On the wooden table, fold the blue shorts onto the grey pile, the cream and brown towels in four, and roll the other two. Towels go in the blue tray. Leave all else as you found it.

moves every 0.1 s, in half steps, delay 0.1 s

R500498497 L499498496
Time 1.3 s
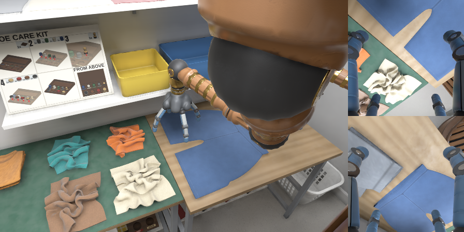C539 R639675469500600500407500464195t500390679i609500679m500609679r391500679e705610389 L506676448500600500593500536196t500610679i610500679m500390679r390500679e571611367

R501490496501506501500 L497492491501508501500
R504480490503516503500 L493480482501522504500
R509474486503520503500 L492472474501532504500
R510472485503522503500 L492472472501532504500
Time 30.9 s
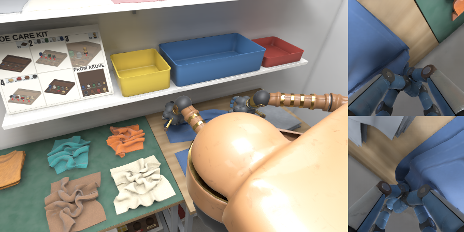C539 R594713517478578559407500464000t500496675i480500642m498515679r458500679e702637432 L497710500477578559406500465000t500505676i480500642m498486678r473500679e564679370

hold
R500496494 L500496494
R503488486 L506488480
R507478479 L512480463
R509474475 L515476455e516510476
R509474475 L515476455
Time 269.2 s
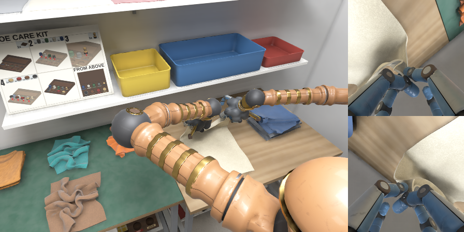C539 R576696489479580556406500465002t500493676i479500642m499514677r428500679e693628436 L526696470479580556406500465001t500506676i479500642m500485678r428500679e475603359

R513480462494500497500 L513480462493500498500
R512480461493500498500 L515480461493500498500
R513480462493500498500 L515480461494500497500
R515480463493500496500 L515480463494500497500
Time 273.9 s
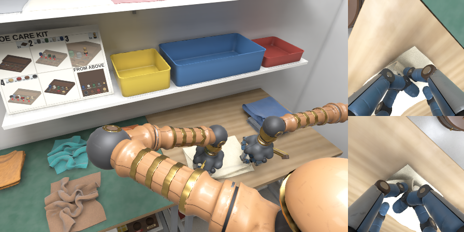C539 R596715426495598521403500474002t500493676i479500642m499514677r428500679e701640431 L538715412495598520403500475001t500505676i479500642m499485678r428500679e463604343

hold
R500504497499500504500 L494502500503500492500
R499510496498500507500 L487508501506500483500
R499514493498500507500 L484512501506500477500
R499514493498500507500 L486512500506500477500
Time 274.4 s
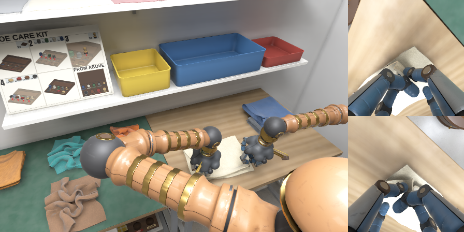C539 R595717426492598520403497474002t500493676i479500642m499514677r428500679e703642430 L537716412503597522404509475001t500505676i479500642m499485678r428500679e461606338

R500512494498500507500 L486512500506500477500
R500512497498500507500 L487512501506500477500
R501514496498500507500 L486512503506500477500
R500514494498500507500 L486512503506500477500
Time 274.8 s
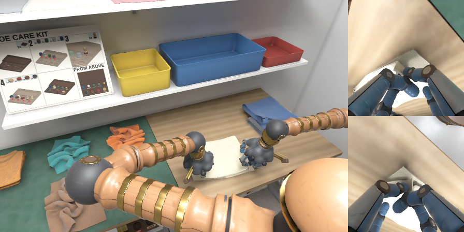C539 R595720425487597519404492475002t500493676i479500642m499514677r428500679e706645427 L534719413520594526407526476001t500505675i479500642m500485678r428500679e455612325

R500512494498500507500 L484512501506500477500e491522459
R501510496498500507500 L486510500506500480500
R500506497 L492506500504500487500
R501502499
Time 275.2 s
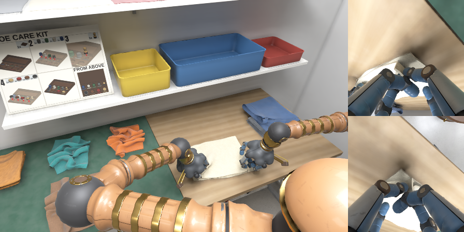C539 R594723424482597517404487475002t500493676i479500642m500514677r428500679e710648424 L531722414534589530412541477001t500505675i479500642m500485678r428500679e453617315

hold
hold
hold
hold
Lt500509500m500496501
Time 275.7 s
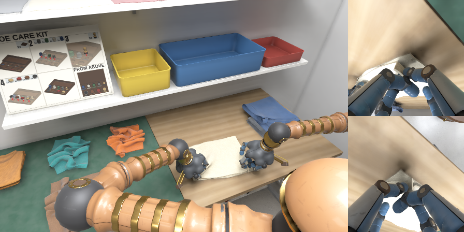C539 R594723424482597517404487475002t500493676i479500642m500514677r428500679e710648424 L531722414535589530412542477001t500505675i479500642m500485678r428500679e453618313

hold
Lt500509500
Lt500510499
Lt500510499
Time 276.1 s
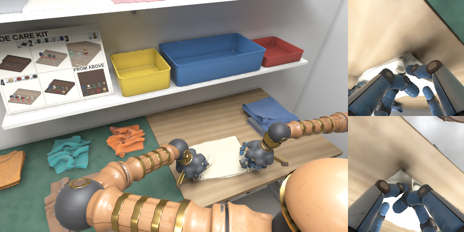C539 R594723424482597517404487475002t500493676i479500642m500514677r428500679e710648424 L531722414535589530412542477014t500514675i479500642m500481679r428500679e453618313

Lt500513501
Lt500517503
Lt500518504
Lt500516503
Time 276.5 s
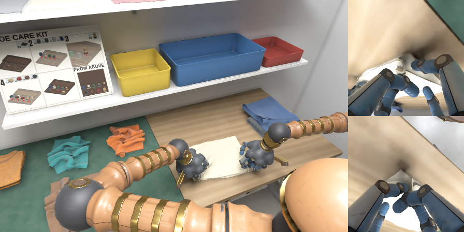C539 R594723424482597517404487475002t500493676i479500642m500514677r428500679e710648424 L531722414535589530412542477032t500532676i479500642m500481679r428500679e453618313

hold
hold
hold
Rt500496499m500507501
Rt500491500
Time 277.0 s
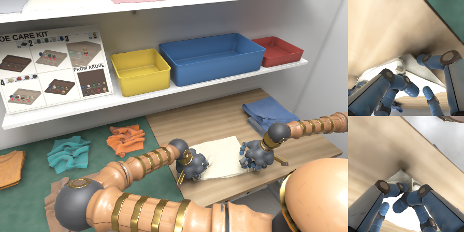C539 R594723424482597517404487475002t500493676i479500642m500514677r428500679e710648424 L531722414535589530412542477044t500544679i479500642m500481679r428500679e453618313

Rt500491500
Rt500490499m501507500
Rt500490499m501508500
Rt500488501m500508501
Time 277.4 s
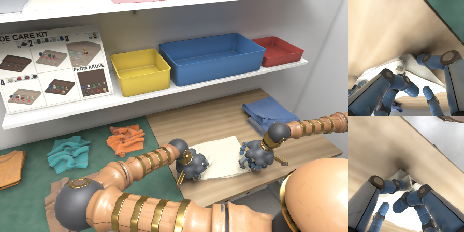C539 R594723424482597517404487475018t500483675i479500642m500521678r428500679e710648424 L531722414535589530412542477044t500545679i479500642m500481679r428500679e453618313

Rt500484503
Rt500482504m500503501
Rt500484503
Rt500490501
